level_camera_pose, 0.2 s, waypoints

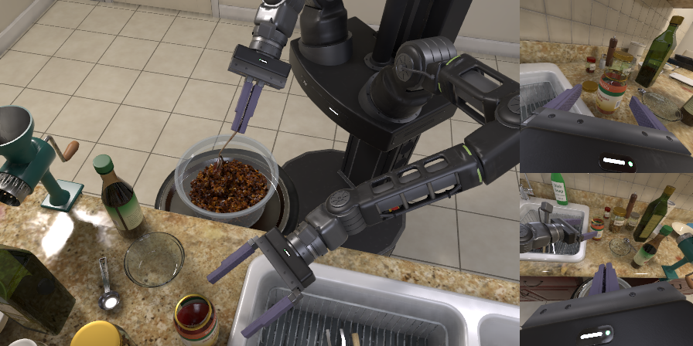R -39 591 570, -33 62 -71, -93 -35 12, 3. L -48 717 265, -79 29 -54, -56 1 83, 105. Camera 810, 0 79 61, 100 0 0
R490648392467562429407465512003 L488679316421529446444501583105

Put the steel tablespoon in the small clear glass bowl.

R491649384460556428413451510000 L494673313420541455452502588105
